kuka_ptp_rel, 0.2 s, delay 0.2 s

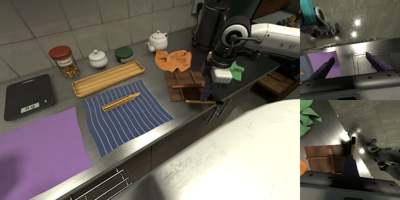R joints 122 94 -124 124 -93 89 -20, 323 -414 936, 1 -1 -100, -78 63 -1, 0. L joints 16 121 2 109 125 -98 17, 311 436 1160, 0 0 -100, 0 100 0, 128. Torso joints 382. Base. Head -32 50. Camera 134 -40 1347, 54 -34 -77, -53 -85 0

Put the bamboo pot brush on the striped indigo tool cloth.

R: PTP_REL {A1 -0.13, A2 -0.85, A3 0.13, A4 -1.06, A5 0.40, A6 -0.27, A7 -0.36}
R: GRIP(0.2)
L: PTP_REL {A1 0.10, A2 -0.05, A3 -0.09, A4 0.02, A5 -0.04, A6 -0.02, A7 -0.02}
